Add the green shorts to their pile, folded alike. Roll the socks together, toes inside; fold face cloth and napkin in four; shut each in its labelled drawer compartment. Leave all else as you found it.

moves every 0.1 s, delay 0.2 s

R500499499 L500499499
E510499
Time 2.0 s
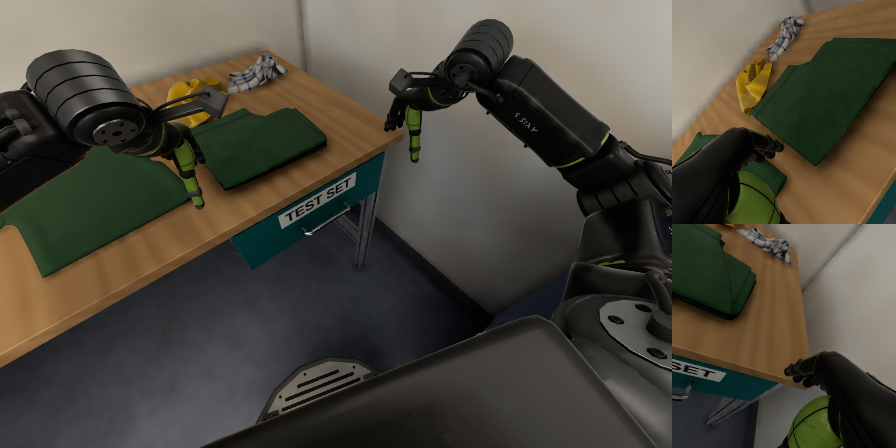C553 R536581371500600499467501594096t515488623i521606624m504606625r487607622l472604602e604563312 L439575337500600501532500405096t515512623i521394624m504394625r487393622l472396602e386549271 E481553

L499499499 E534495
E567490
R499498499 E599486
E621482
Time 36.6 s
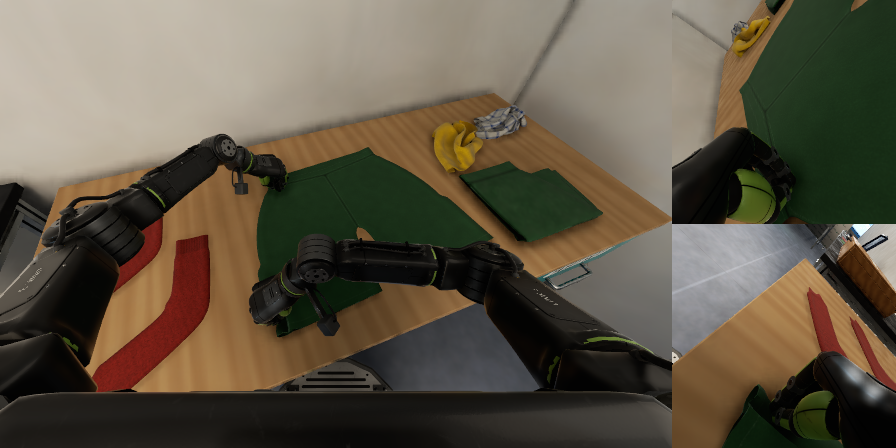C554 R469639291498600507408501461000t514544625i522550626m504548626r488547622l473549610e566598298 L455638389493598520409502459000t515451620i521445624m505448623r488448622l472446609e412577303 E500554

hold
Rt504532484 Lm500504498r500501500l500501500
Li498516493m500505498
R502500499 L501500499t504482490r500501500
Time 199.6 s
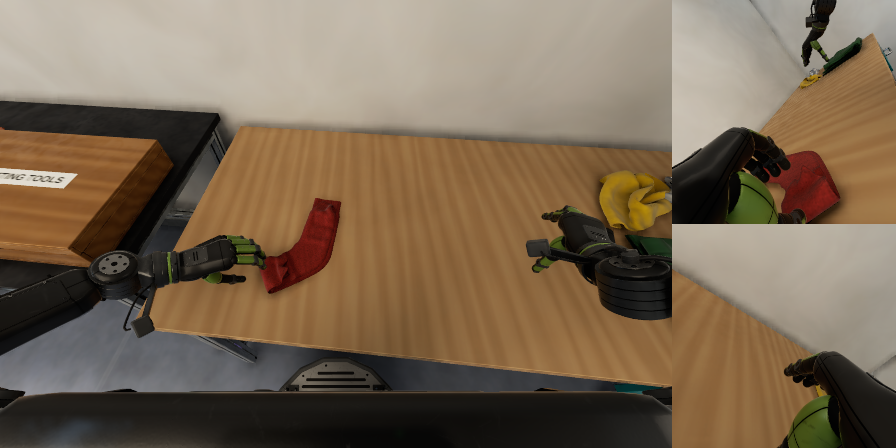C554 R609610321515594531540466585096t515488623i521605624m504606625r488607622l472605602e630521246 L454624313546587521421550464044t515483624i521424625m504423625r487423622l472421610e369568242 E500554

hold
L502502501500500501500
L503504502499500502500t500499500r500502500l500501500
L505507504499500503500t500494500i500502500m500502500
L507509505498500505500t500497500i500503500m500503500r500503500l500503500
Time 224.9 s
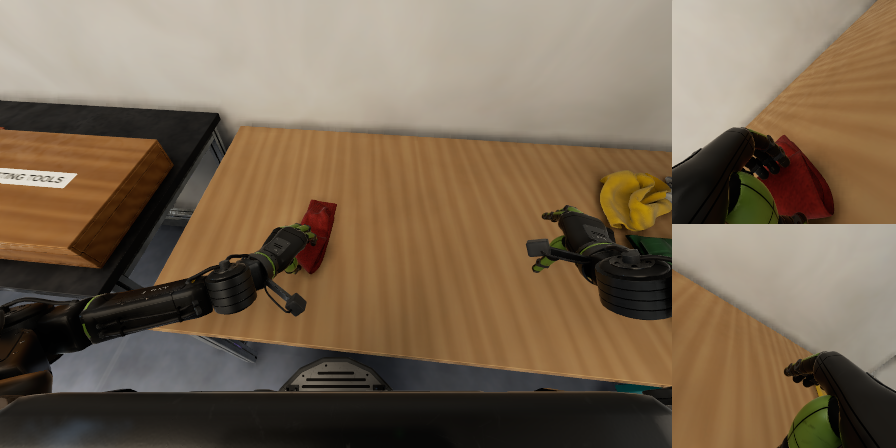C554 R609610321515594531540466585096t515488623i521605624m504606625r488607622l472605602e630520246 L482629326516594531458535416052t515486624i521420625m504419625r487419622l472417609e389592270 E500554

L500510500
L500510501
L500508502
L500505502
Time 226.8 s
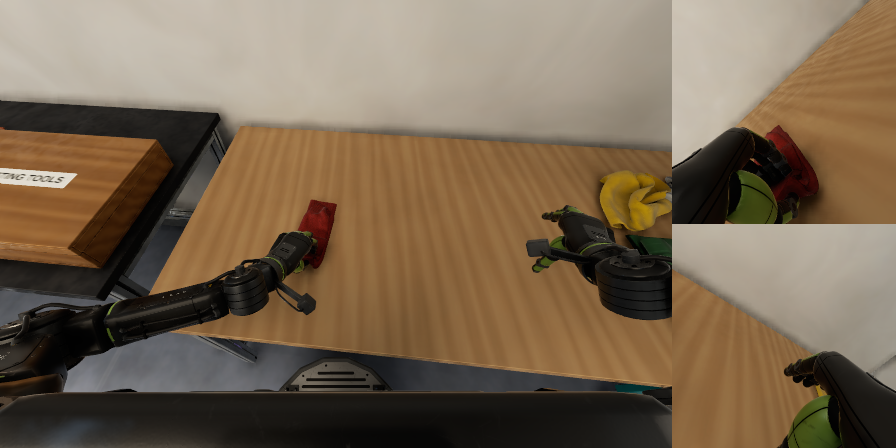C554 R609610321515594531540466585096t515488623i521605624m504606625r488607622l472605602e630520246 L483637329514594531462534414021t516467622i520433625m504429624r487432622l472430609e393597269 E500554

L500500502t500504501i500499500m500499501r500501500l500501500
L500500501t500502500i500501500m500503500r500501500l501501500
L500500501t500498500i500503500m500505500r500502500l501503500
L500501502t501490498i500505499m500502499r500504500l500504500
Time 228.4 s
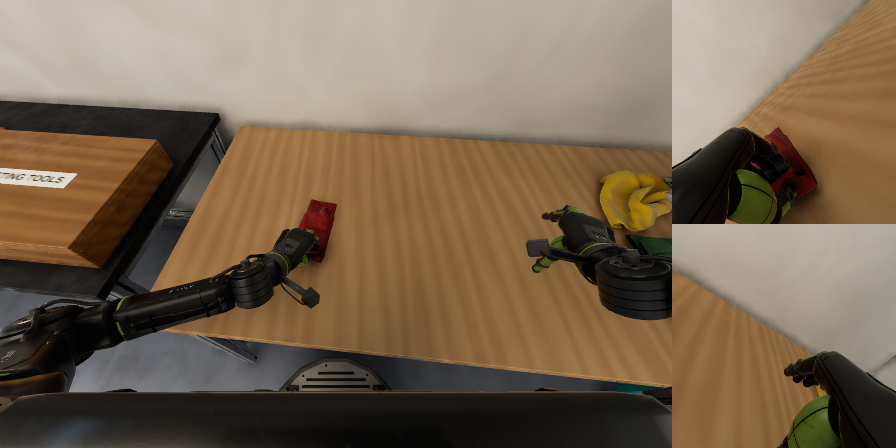C554 R609610321515594531540466585096t515488623i521605624m504606625r488607622l472605602e630520246 L484638332514594532462535414004t517457621i522439625m504438624r487440622l472439609e395598271 E500554

Lm500506498
Ll500501500
Lt501479490i498517494m500507498r500502500l500502500
Lr500503500
hold
Lt501478489m501507497
hold
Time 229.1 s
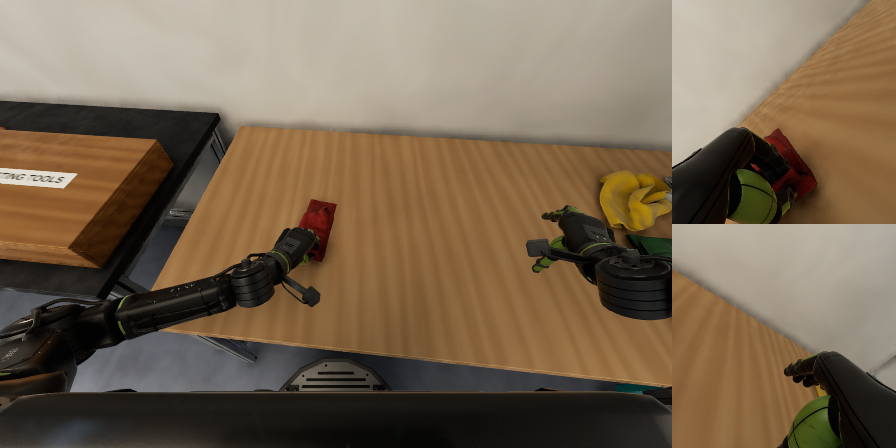C554 R609610321515594531540466585096t515488623i521605624m504606625r488607622l472605602e630520246 L485638333514594532462535414003t517457622i521439626m504440624r487443622l472442609e395598271 E500554

hold
L499500500497499501500
L499496501494499502500
L499492502491499504500i499518493l500501500
L499489502489499505500
L500487502488499505500e507487524
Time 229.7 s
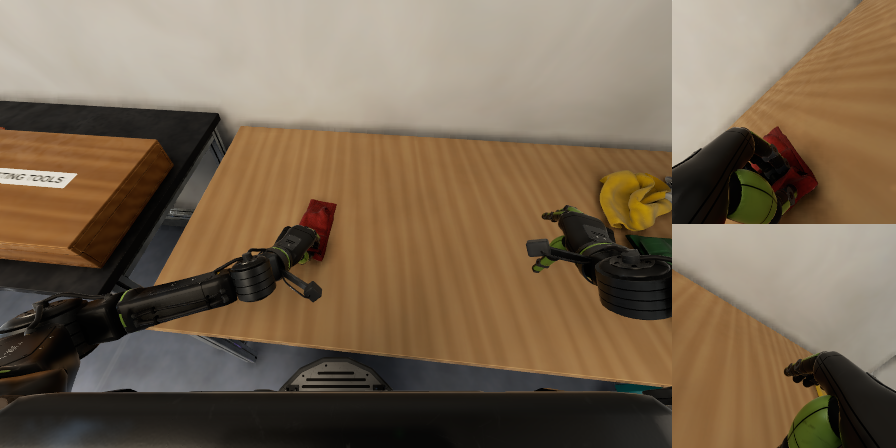C554 R609610321515594531540466585096t515488623i521605624m504606625r488607622l472605602e630520246 L485637333512596526462529412003t517457622i521439626m504440624r487443622l472442609e396597273 E500554

L500487502488498505500t502477489
L500488503487498505500
L500489503487499505500m500507498
L500490505488499505500r501502499
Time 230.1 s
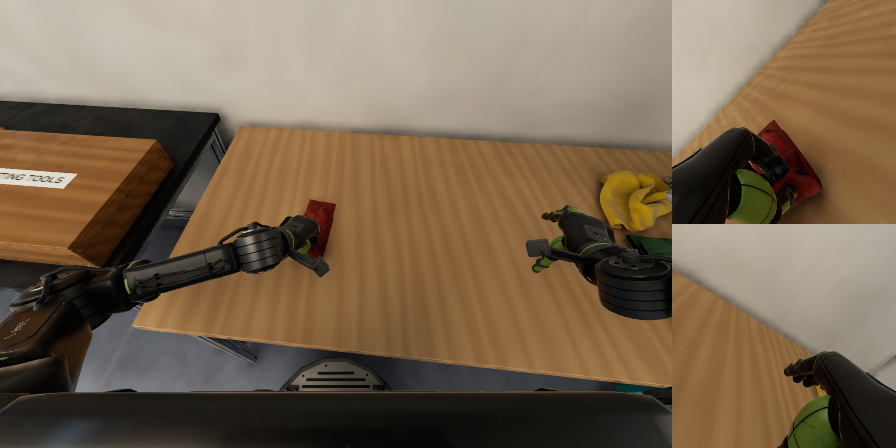C554 R609610321515594530540466585096t515488623i521605624m504606625r488607622l472605602e630520245 L485632333505599511462512408003t517458622i520439626m504440624r487444622l472443609e399593283 E500554

L501491507488498505500
L501492509488498505500t502476488m500508497
L501492511488498505500l500501500
L501493512487498505500
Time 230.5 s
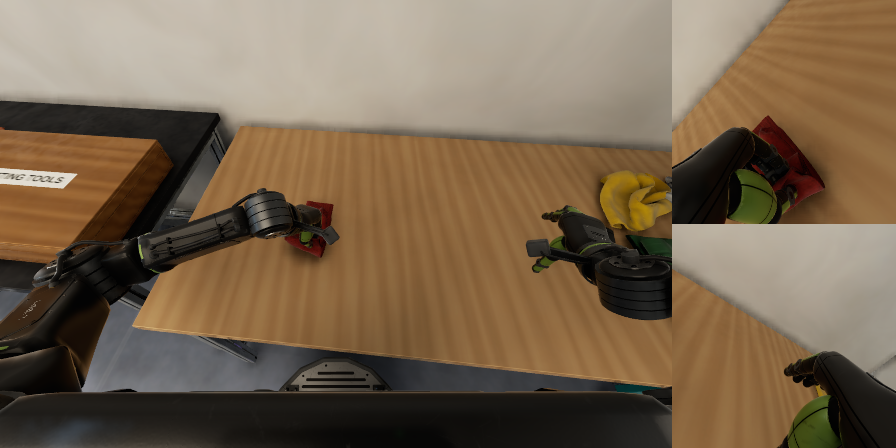C554 R609610321515594530540466585096t515488623i521605624m504606625r488607622l472605602e630520245 L485628334497600491464491407003t517458622i520439626m504440625r488444622l472443609e404589291 E500554

L501495512487498505500i500519493m501507497
L501497512488498504500
L501499512488498504500
L501500512488498504500r500502500
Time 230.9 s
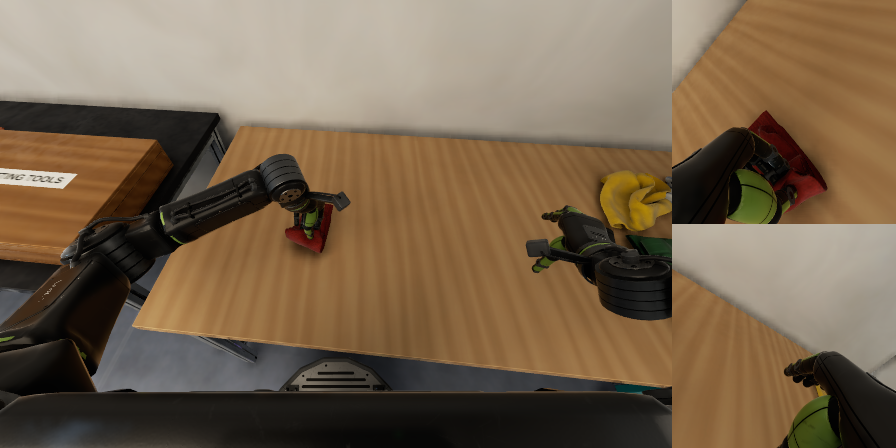C554 R609610321515594530540466585096t515488623i521605624m504606625r488607622l472605602e630520245 L485626339490595472468470410003t517458622i521440626m504441625r488445622l472444609e412585299 E500554

L501502512488497504500
L501503513489497504500
L501503513488498504500
L501503512488498504500
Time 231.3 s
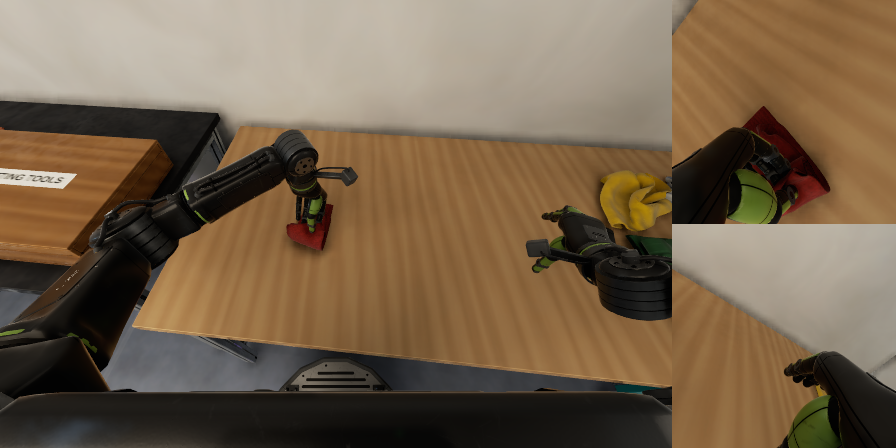C554 R609610321515594530540466585096t515488623i521605624m504606625r488607622l472605602e630520245 L486626344486586451475449418003t517458623i522440626m504441625r488446622l472444609e421582305 E500554

L501505510489497504500
L501506509490497503500
L501508509491498503500
L500508508492498502500
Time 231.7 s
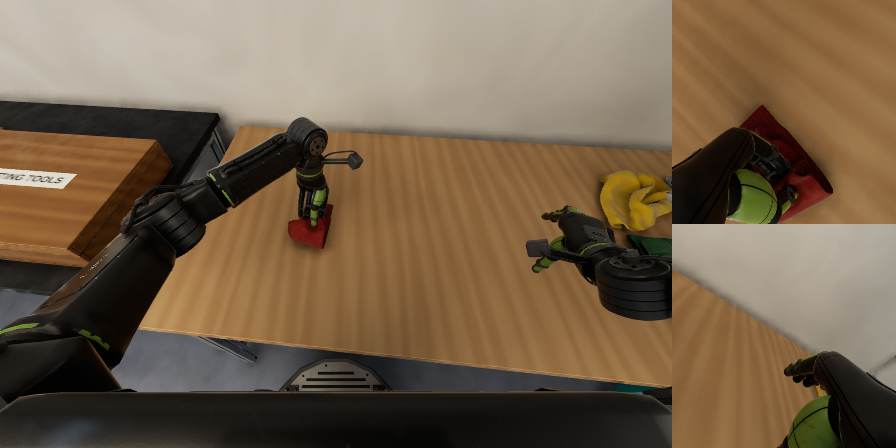C554 R609610321515594530540466585096t515488623i521605624m504606625r488607622l472605602e630520245 L487628349483575436481434428003t517458623i522440626m504441625r488446622l472444609e433579309 E500554

L500508505493499502500
L499506503495499501500
L499504501497499501500
Lm500507497
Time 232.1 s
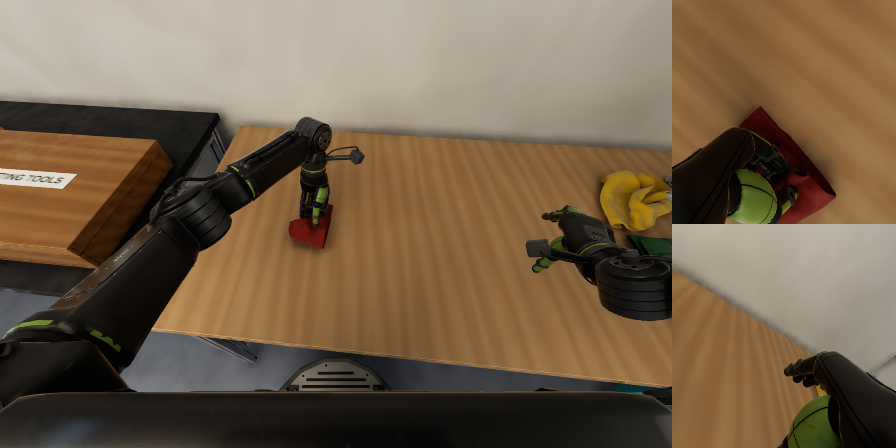C554 R609610321515594530540466585096t515488623i521605624m504606625r488607622l472605602e630520245 L487631352483566427485425436003t517458623i522440626m504441625r488446622l472444609e444576312 E500554

hold
hold
hold
hold
hold
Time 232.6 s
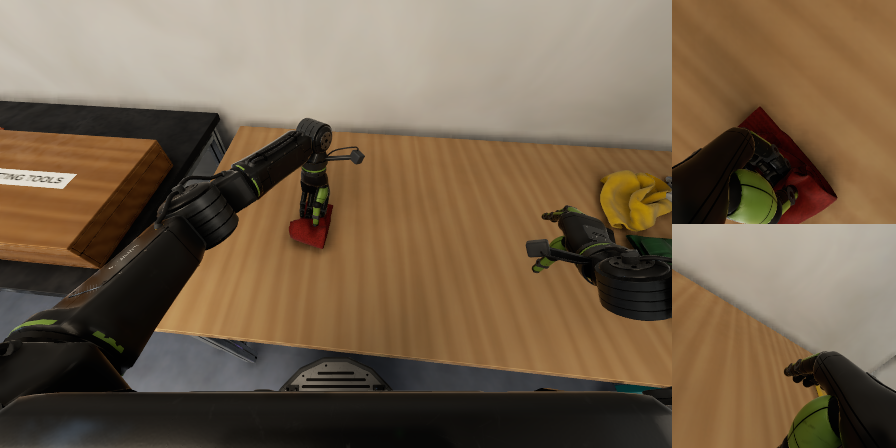C554 R609610321515594530540466585096t515488623i521605624m504606625r488607622l472605602e630520245 L487632352483564425486423438003t517458623i522440626m504441625r488446622l472444609e447576312 E500554

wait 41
Lt501476488i498517493
Lt501479490i498516494
Lt501480491i499515495m501506498
L499498498t500484494i500513496m501504499r500499500l500499500
L499497498t499497499i500506498m500501500r500495500l500495500
L499497498t498508501i499498499m500496500r500493499l501493500
L498497498t498508501i499499499m500498500r500494500l500494500
L498496499t498514501i500492500m500492500r500491500l500492500
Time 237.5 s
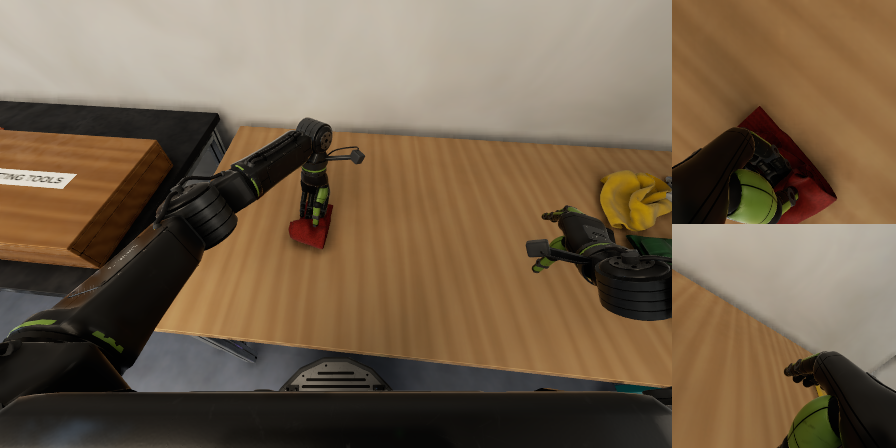C554 R609610321515594530540466585096t515488623i521605624m504606625r488607622l472605602e630520245 L488632352483564425486423437005t517460623i522440626m504441625r488443622l472441609e446576312 E500554

L499496500t498510500i500495500m500496500r500495500l500496500
L501493507t499510500i500492500m500493500r500492500l500492500
L503491515t500502500i500497500m500497500r500496500l500496500
L503489513504500499500t501503500i500496500m500495500r500495500l500494500e509485505
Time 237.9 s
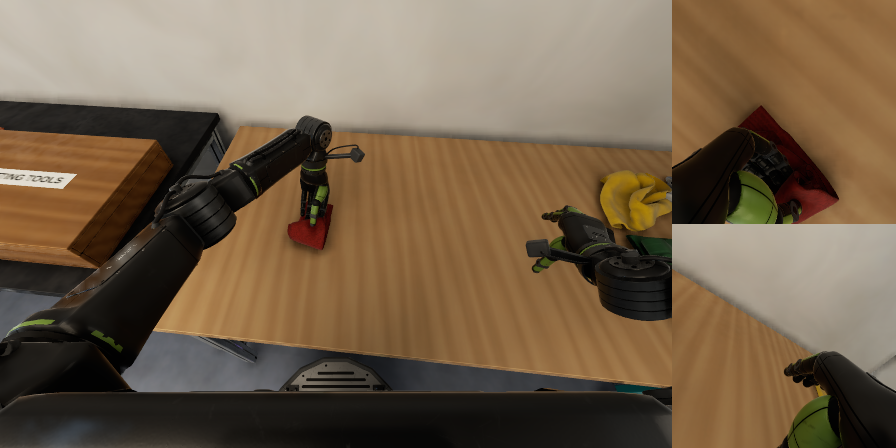C554 R609610321515594530540466585096t515488623i521605624m504606625r488607622l472605602e630520245 L487631352483564425486423438025t514474624i521434625m504434625r488435621l472433609e446575312 E500554

L501489505509501498500i500497500m500496500r500496500l500496500
L498490499513501497500
L498491496515501496500t500502500i500498500m500498500r500498500l500498500
L498491495516500495500r500499500
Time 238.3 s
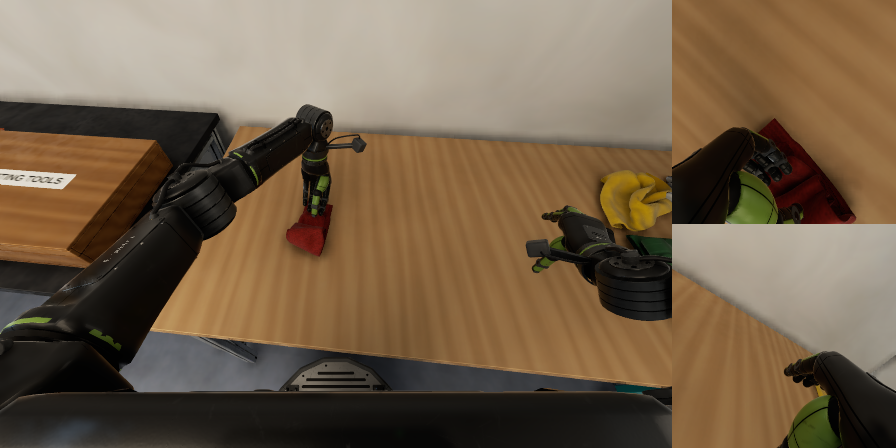C554 R609611321515594530540466585096t515488623i521605624m504606625r488607622l472605602e629520245 L488627357483571431484429431033t515477624i521429625m504429625r488429622l472427609e447571313 E500554

L499491494516500495500t500502500i500498500m500498500r500498500l500498500
L499491493516501496500m500499500
L499492493516501496500t500502500i500498500m500498500r500498500l500498500
L498494492515501496500m500499500
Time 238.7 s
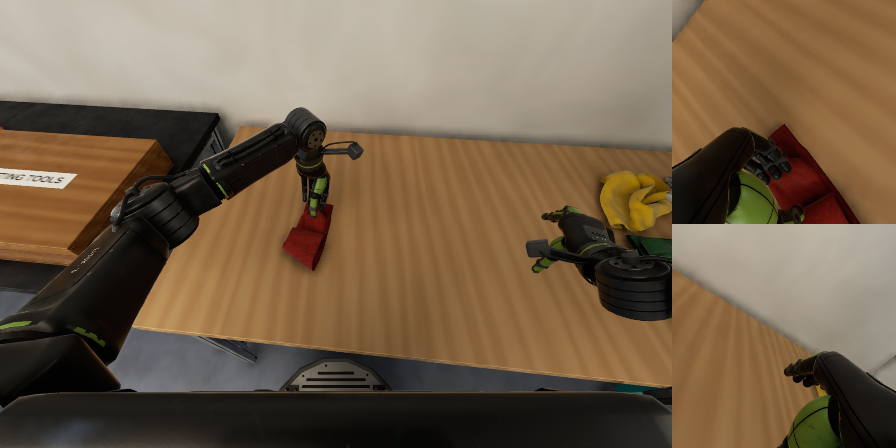C554 R609610321515594530540466585096t515488623i521605624m504606625r488607622l472605602e630520245 L489624357488585448480447418036t515479624i521428625m504427625r488427622l472425609e431575311 E500554

L497495492515501496500
L497497491516501495500e476505489
L496498490516501495500t500501500
L495500487515500495500
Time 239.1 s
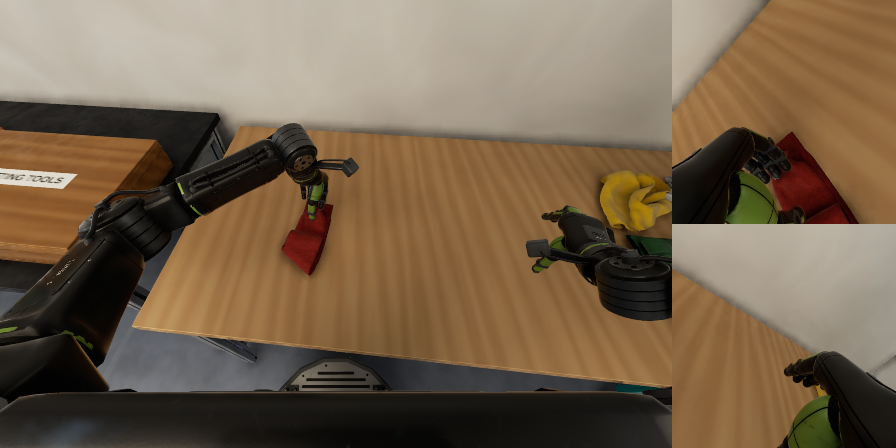C554 R609610321515594530540466585096t515488623i521605624m504606625r488607622l472605602e630520245 L488622355493596474476473407040t515480624i521426625m504426625r488425622l472423609e420578306 E500554

L495500485515500495500
L494501483516501496500
L493502481516501496500i500499500m500499500r500499500l500499500
L492503479515501495500
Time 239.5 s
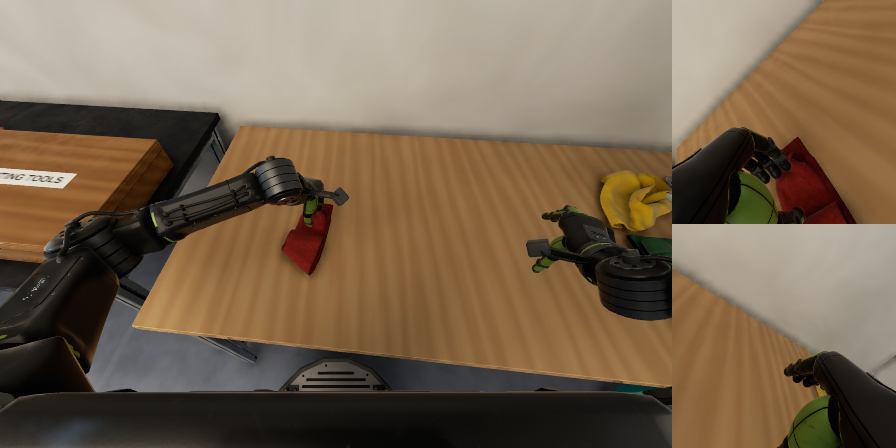C554 R609610321515594530540466585096t515488623i521605624m504606625r488607622l472605602e630520245 L487622350500600498474499403040t515481624i521426625m504426625r488425622l472423609e409581300 E500554

L492503478515501495500
L492504478514501496500
L493504480513500497500
L494503485510500497500
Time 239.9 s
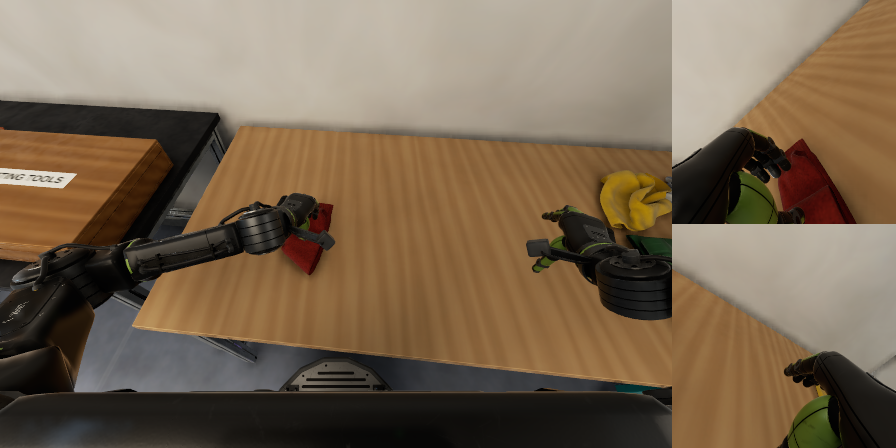C554 R609610321515594531540466585096t515488623i521605624m504606625r488607622l472605602e630520245 L484623342507597522474523406041t515481624i521425625m504425625r488424622l472423609e400587289 E500554

L495502489507501498500e491502487
L497501493504500499500
hold
hold
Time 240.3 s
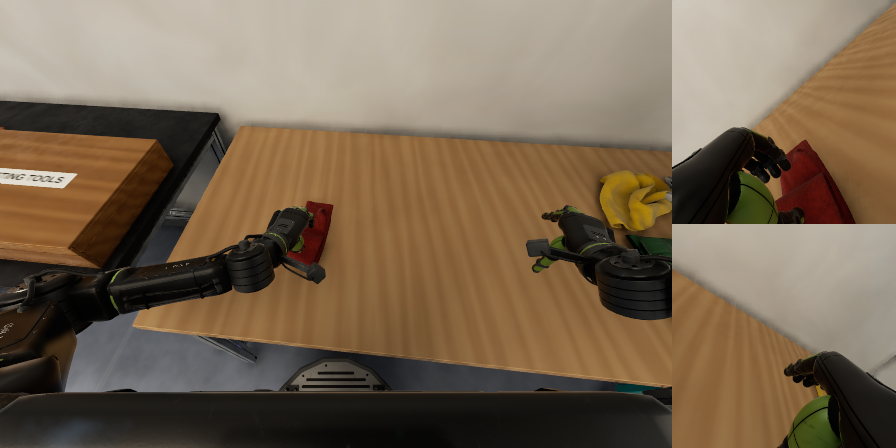C554 R609610321515594531540466585096t515488623i521605624m504606625r488607622l472605602e630520246 L482625337510593535474537411041t515481624i521425625m504425625r488424622l472423609e395591281 E500554

L499500500
hold
L499499498 B501500500
L498499495 B504499500
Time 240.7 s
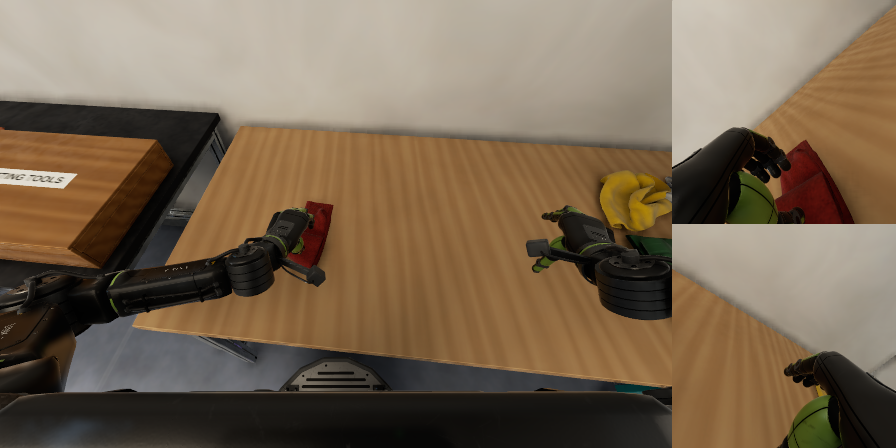C554 R609610321515594530540466585096t515488623i521605624m504606625r488607622l472605602e630520245 L482625337510593536475537411041t515481624i521425625m504425625r488424622l472423609e395591280 E500554

L498499492 B508499500
L498500490 B510499500
L498500489 B512499500
L497500487 B513498500
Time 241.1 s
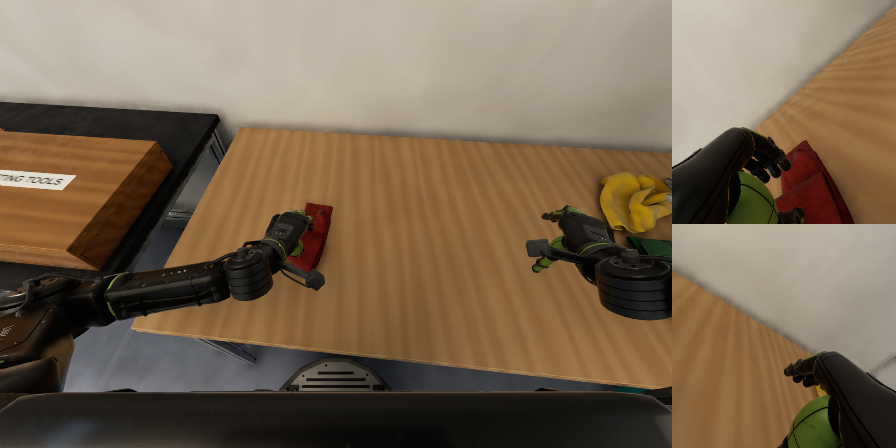C554 R609610321515594531540466585096t515488623i521605624m504606625r488607622l472605602e630520245 L482625334510593536475537411041t515481624i521425625m504425625r488424622l472423609e394591279 E500554

L497499486 B513498500
L498499488 B512499500
L499499489 B511499499
L498499491 B509499499
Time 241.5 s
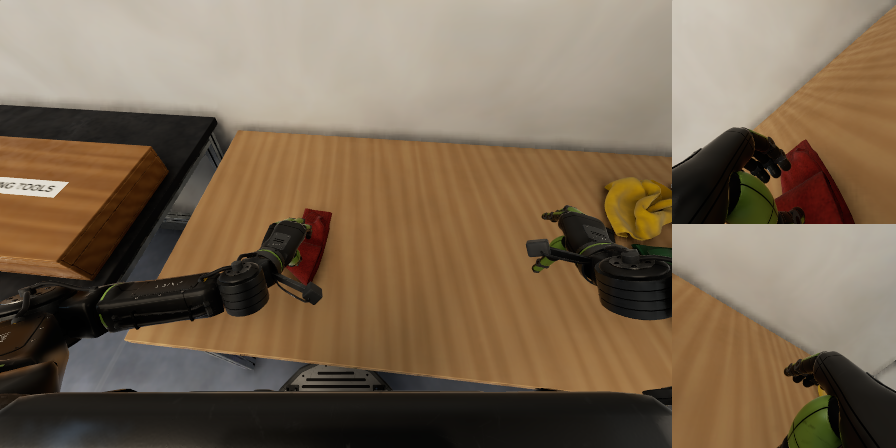C554 R609610321515594530540466585096t515488623i521605624m504606625r488607622l472605602e630520245 L481625329510593536475537411041t515481624i521425625m504425625r488424622l472423609e393592276 E500554

L498499494 B506499500
L499499496
hold
hold
